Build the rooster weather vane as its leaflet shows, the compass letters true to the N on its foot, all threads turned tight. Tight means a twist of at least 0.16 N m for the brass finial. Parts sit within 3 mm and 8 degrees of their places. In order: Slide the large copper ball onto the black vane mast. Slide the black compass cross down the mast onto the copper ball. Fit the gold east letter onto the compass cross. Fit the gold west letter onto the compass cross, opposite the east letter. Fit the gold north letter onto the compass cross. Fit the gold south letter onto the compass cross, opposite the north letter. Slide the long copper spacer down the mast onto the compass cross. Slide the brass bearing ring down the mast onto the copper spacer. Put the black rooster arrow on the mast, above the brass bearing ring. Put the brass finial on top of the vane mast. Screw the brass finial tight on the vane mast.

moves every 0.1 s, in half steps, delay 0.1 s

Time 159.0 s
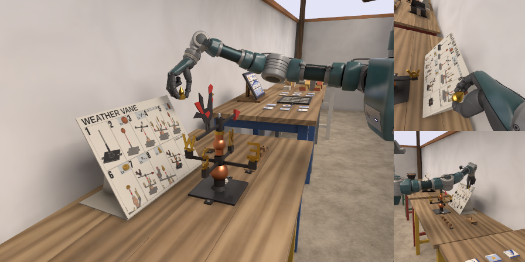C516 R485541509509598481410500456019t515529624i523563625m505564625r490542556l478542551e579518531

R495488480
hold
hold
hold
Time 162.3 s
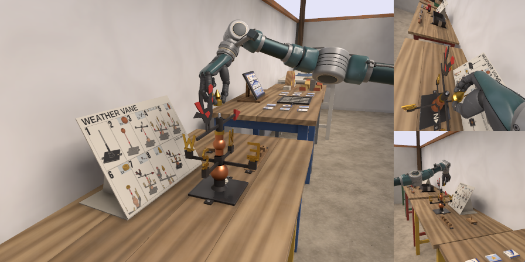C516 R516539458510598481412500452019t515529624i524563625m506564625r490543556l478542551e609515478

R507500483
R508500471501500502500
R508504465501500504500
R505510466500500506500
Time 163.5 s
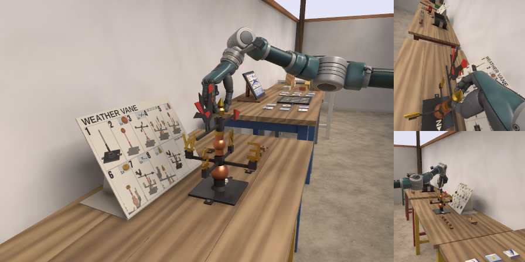C516 R517544450506598482413496452019t517529624i525563625m506563624r490543556l478542551e610522483

hold
hold
hold
R502502501
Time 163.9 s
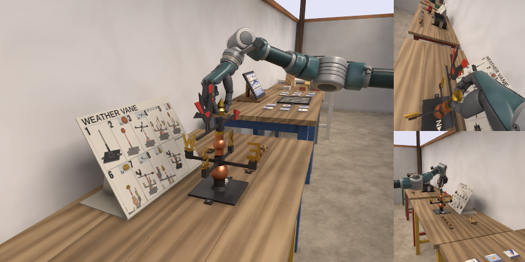C516 R517544450506598482412496452019t517529624i525563625m506563624r490543556l478542551e610522482

R501494504499500498500
R498490514493500494500
R498486520488500492500
R497488524486500490500
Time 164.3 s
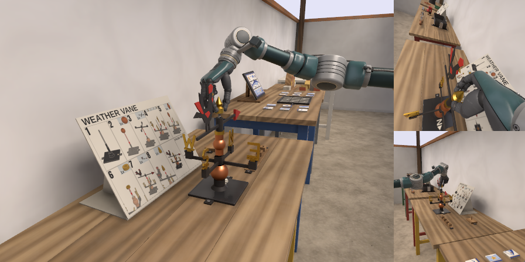C516 R516543453509597478412498452019t516529624i525563625m506564625r490543556l478542551e610521481

R497492524486500490500
R501496517488500490500
R506498508493500494500
Re499492483
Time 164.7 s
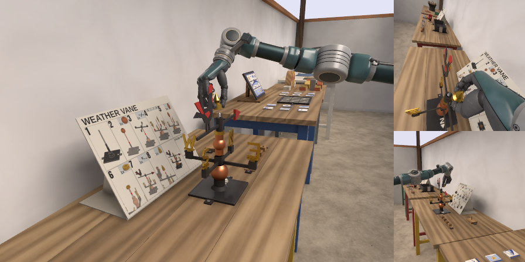C516 R515542457516594469412499452019t516529624i525563625m506564625r490543556l478542551e606513470

Re501506504
Re501504502
Re502500499
Re502500499
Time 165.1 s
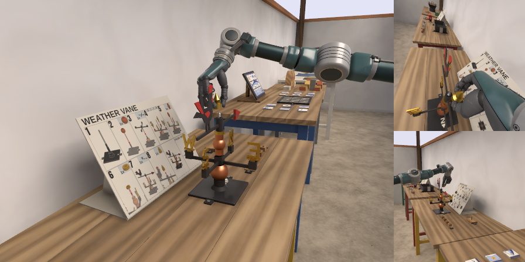C516 R515542457517593468412499452019t516529624i525563625m506564625r490543556l478542551e606512468

Re502500499
Re501502496
Re501502496
Re501502496
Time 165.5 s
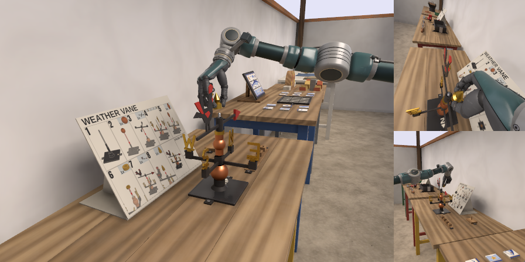C516 R515542457516593468412499452019t516529624i525563625m506564625r490543556l478542551e606512468

Re502500499
Re502500499
Re501500496
Re501500496
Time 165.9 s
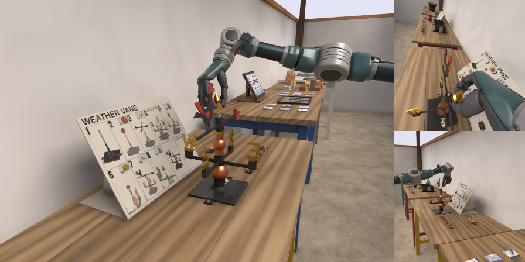C516 R515542457516594469412499452019t516529624i525563625m506564625r490543556l478542551e606512468

Re501500496
Re502500499
Re501502498
Re501502498
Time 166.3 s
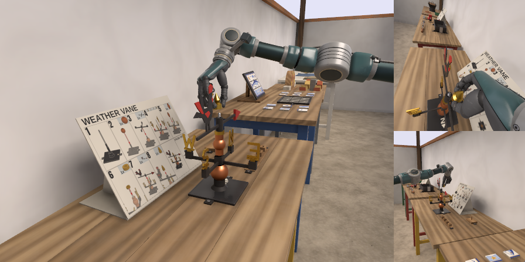C516 R515542457516594469412499452019t516529624i525563625m506564625r490543556l478542551e606512468

Rt501520494i497487496e501500496
Re501500496
Re502500499
Re502500499
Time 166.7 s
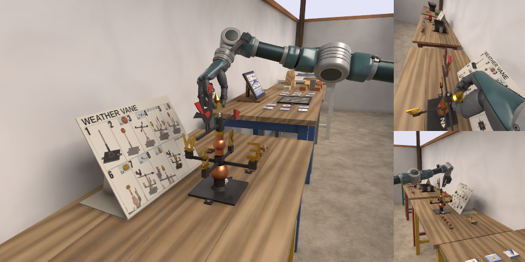C516 R515542457516593469412499452019t515528624i524562625m506564625r490543556l478542551e606512468

Re501500496
Re501500496
Re501502498
Re502500499
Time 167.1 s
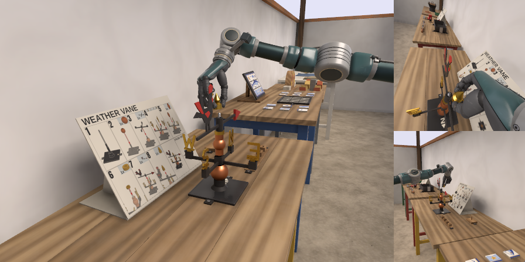C516 R515542457516594469412499452019t515528624i524562625m506564625r490543556l478542551e606512468

Rt503521493m500492497e501500496
Re501500496
R506500493502500501500
R506500485503500503500
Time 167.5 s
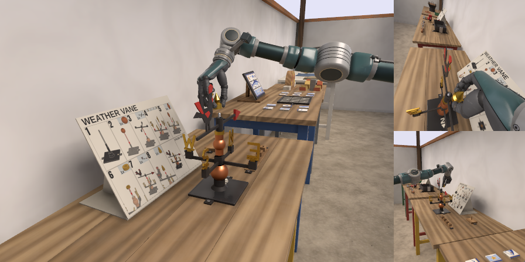C516 R515542457516594469412499452019t515528624i524562625m507564625r490543556l478542551e606512468

R510498478505500505500
R512500478507502506500
R511498474509502505500
R508498471509500505500e505508512
